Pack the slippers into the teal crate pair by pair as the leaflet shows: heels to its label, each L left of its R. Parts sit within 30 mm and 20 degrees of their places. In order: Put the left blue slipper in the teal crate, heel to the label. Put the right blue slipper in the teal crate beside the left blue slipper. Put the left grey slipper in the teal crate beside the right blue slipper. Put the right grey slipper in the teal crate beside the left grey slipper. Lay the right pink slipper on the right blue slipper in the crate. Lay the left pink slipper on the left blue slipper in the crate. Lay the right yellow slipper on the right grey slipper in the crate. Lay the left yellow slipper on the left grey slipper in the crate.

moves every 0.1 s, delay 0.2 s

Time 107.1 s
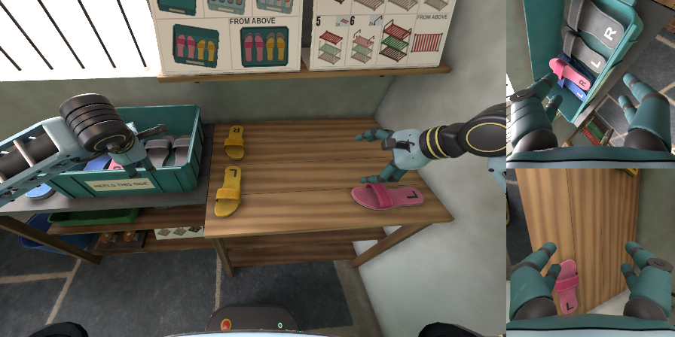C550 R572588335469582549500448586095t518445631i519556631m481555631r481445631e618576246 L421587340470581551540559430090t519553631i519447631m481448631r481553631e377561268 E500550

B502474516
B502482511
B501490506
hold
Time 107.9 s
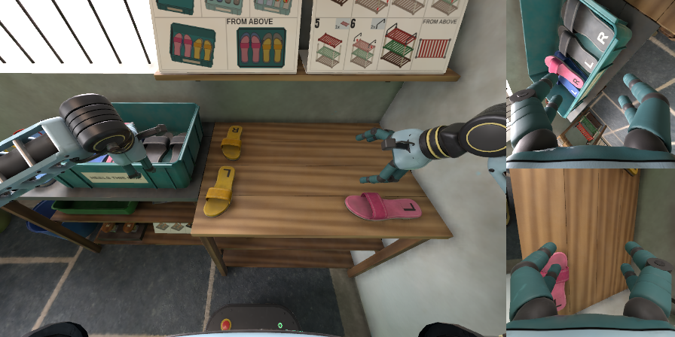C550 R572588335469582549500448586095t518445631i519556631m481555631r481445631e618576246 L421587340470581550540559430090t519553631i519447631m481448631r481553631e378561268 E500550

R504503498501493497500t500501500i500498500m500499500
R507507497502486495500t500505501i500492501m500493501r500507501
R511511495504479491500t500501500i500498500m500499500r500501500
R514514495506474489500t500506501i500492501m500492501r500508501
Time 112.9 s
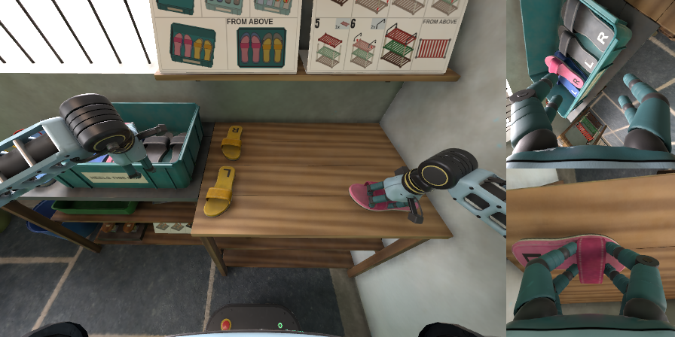C550 R594623327500596527401497510035t518476630i519526630m481525630r481476630e621569241 L421587340470581551540559430090t519553631i519447631m481448631r481553631e378561268 E500550

R480437517512518512500
R480436515510518513500
R481437513509518513500
R482439511507518512500
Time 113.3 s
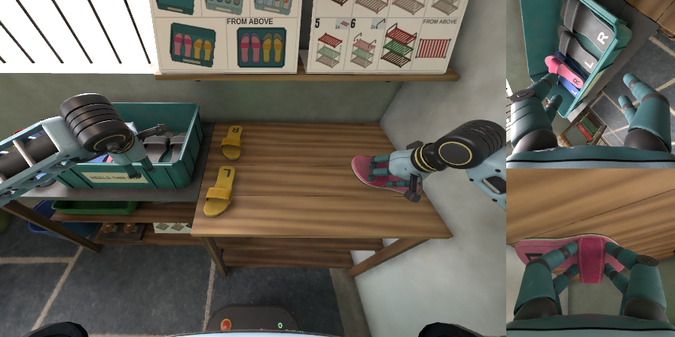C550 R587602335496591542406483529034t518476630i519526630m481524630r481476630e621569244 L421587340470581550540559430090t519553631i519447631m481448631r481553631e378561268 E500550

R485447508505515510500
R488458505503512509500
R493474502502507506500
hold
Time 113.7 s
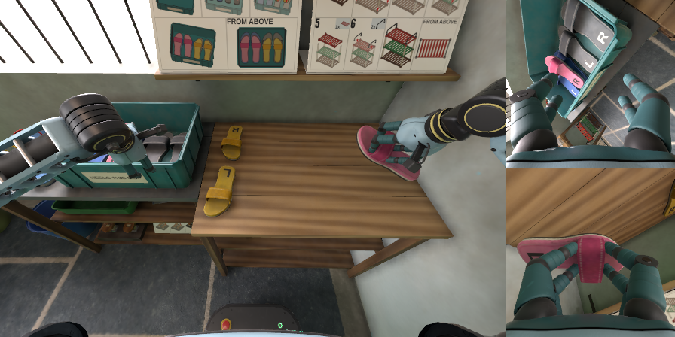C550 R581581339494586551417467546033t518476630i519525630m481524630r481476630e620568253 L421587340470581551540559430090t519553631i519447631m481448631r481553631e378561268 E500550

R499496499t500508498i500487497m500489497r500514496
hold
hold
hold
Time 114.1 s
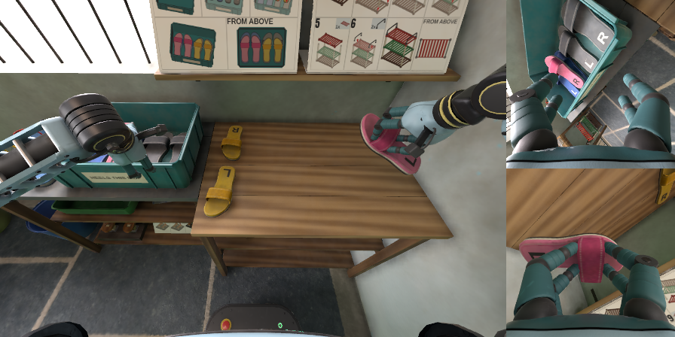C550 R579574340493585553422462550032t518477630i519525630m481524630r481476630e619568256 L421587340470581551540559430090t519553631i519447631m481448631r481553631e378561268 E500550

B501504502
B503510505
B505518509
B506525513
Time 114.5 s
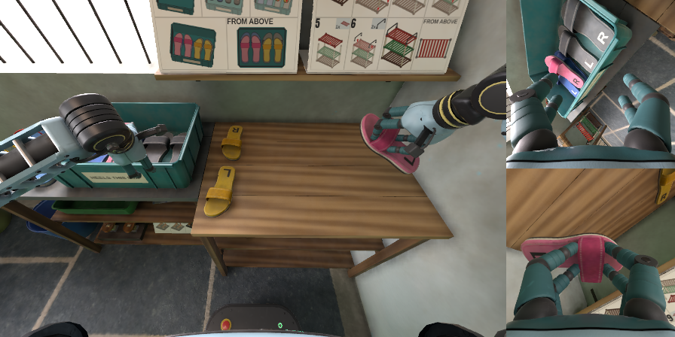C550 R579574340492585553422462550032t518477630i519524630m481524630r481477630e618568256 L421587340470581551540559430090t519553631i519447631m481448631r481553631e377561268 E500550

B508532516
B510538519
B511544522
B512550526
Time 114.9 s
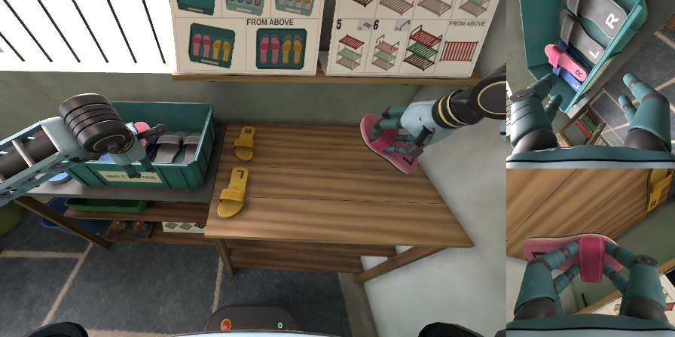C550 R579574340492585553422462550031t518477630i519524630m481523630r481477630e618568257 L421587340470581550540559430090t519553631i519447631m481448631r481553631e377561268 E500550

B513556528
B515560530
B516563532
B516566534
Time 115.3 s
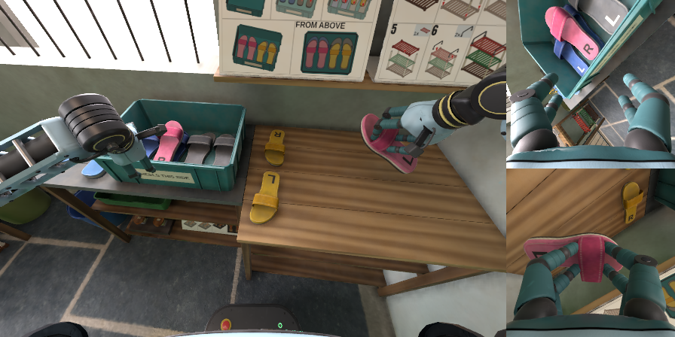C550 R579574340492585553422462550031t518477630i519524630m481523630r481477630e614568259 L421587340470581550540559430090t519553631i519447631m481448631r481553631e373561267 E500550

B516569535
B516570536
B517571536
B517571536
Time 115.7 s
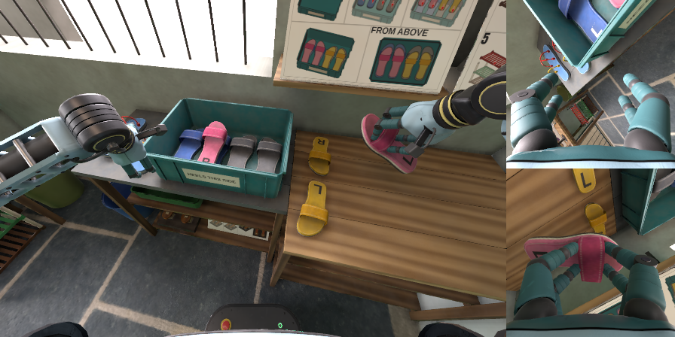C550 R579574340492585553422462550031t518477630i519524630m481523630r481477630e618568256 L421587339470581550540559430090t519553631i519447631m481448631r481553631e377561267 E500550

B516570535
B516567534
B516565533
B515562531
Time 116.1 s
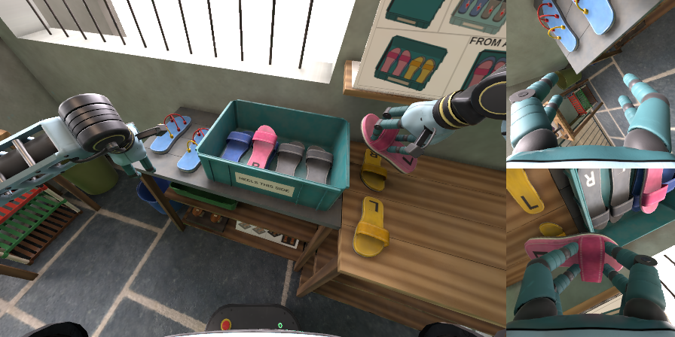C550 R579574340493585553422462550031t518477630i519524630m481523630r481477630e615568258 L421587339470581550540559430090t519553631i519447631m481448631r481553631e373561267 E500550

B514558529
B513553527
B512548525
B510542522
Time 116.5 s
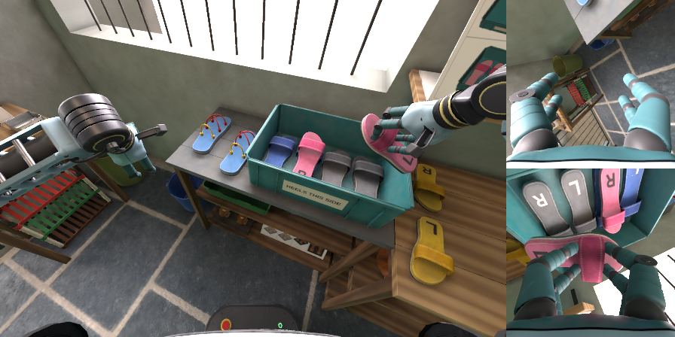C550 R580574340493585553422462550031t518477630i519524630m481523630r481477630e619568256 L421587339470581550540559430090t519553631i519447631m481448631r481553631e378561267 E500550

B509536518
B508530515
B506523511
B504515508
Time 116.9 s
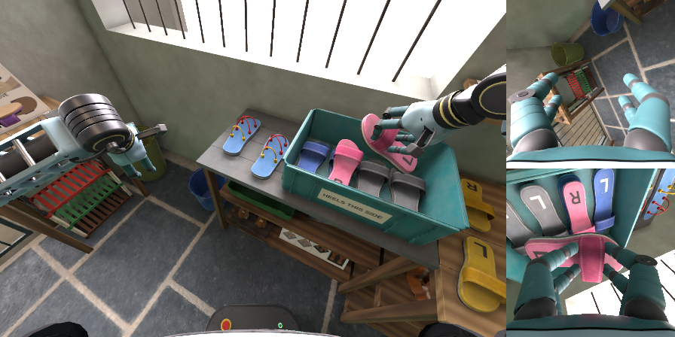C550 R580574340493585553422462550031t518477630i519524630m481523630r481477630e620568256 L421587339470581551540559430090t519553631i519447631m481448631r481553631e378561267 E500550

B502507504
hold
hold
hold
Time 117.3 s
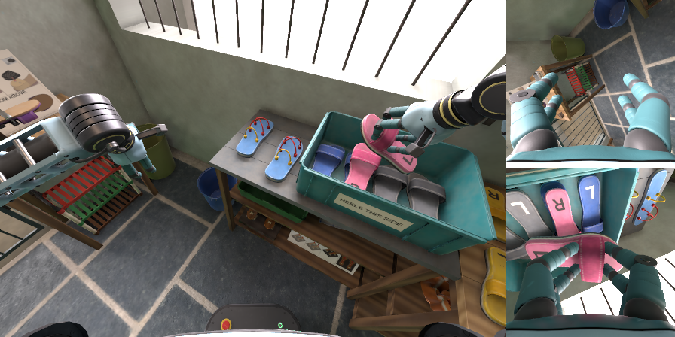C550 R580574340493585553422462550031t518477630i519524630m481523630r481477630e620568256 L422587339470581550540558430090t519553631i519447631m481448631r481553631e379561267 E500550

hold
hold
hold
hold
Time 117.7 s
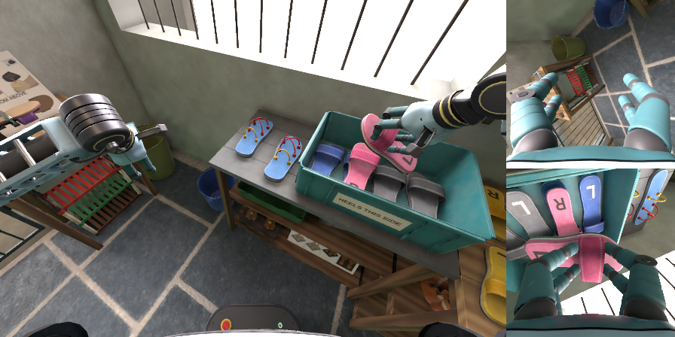C550 R579574340492585553422462550031t518477630i519524630m481523630r481477630e618568256 L421587340470581551540559430090t519553631i519447631m481448631r481553631e377561268 E500550

R500500500500501500500
R496504510500507502500
R491509522500515504500
R486515536500524506500
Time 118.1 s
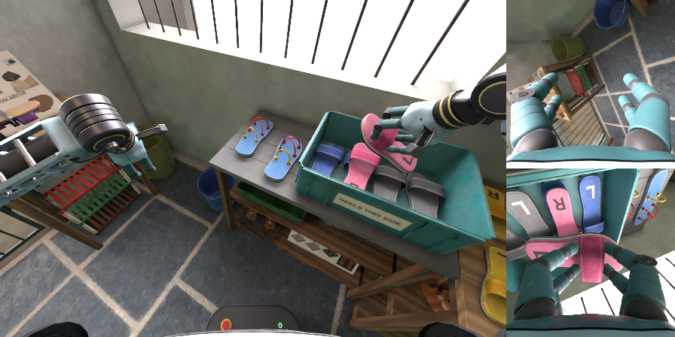C550 R579574340492585553422462550031t518477630i519524630m481523630r481477630e619568256 L421587340470581551540559430090t519553631i519447631m481448631r481553631e378561268 E500550

R482519544500530507500
R480522548500534508500
R480524548501536508500
R482527546501537508500
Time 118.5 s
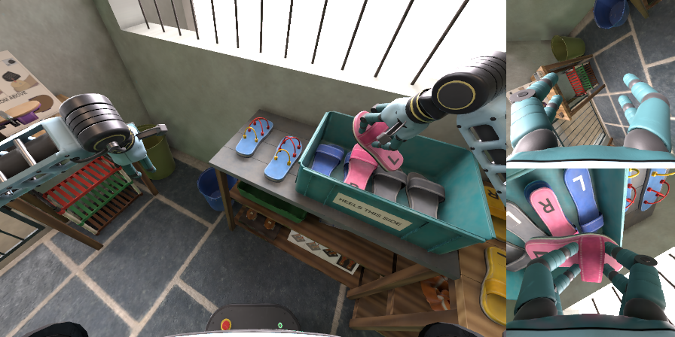C550 R576579351500585553439458568031t518477630i519524630m481523630r481477630e612573268 L421587340470581550540559430090t519553631i519447631m481448631r481553631e378561268 E500550

R484529544501537508500
R486533540500537508500
R488536535499537508500i500489497m500490497r500514495
R492539528497537507500
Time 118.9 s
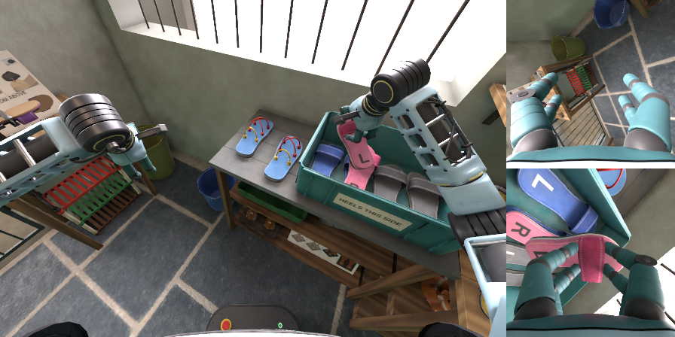C550 R571589368513586549478455586031t518477630i519524630m481523630r481477630e598578282 L421587339470581550540559430090t519553631i519447631m481448631r481553631e378561268 E500550

R496541522494536506500
R500540515490533505500
R503536510487528504500
R504531504487520504500
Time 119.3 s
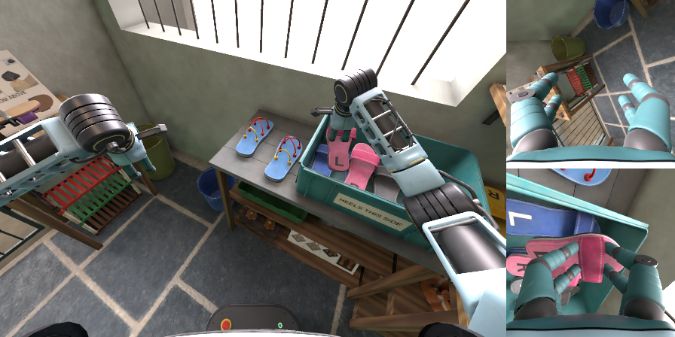C550 R568602379524590536521459589031t518477630i519524630m481523630r481477630e583578292 L421587339470581550540559430090t519553631i519447631m481448631r481553631e378561267 E500550

R504526501489513503500
R502521499
R501516498497503501500
R501510498
